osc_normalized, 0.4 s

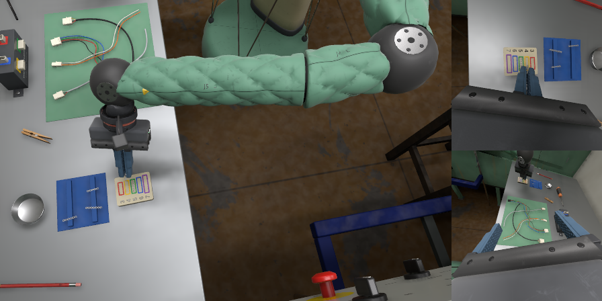R 623 -66 240, 56 69 -46, 82 -39 41, 110. L 920 359 47, 42 37 -83, 70 -72 3, 4. Camera 947 646 779, -28 -22 -94, -71 70 5

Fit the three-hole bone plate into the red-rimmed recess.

[0.000, -0.001, 0.000, 0.000, 0.000, 0.000, -1.00, 0.138, 0.013, -0.035, -0.009, 0.049, 0.321, 0.88]
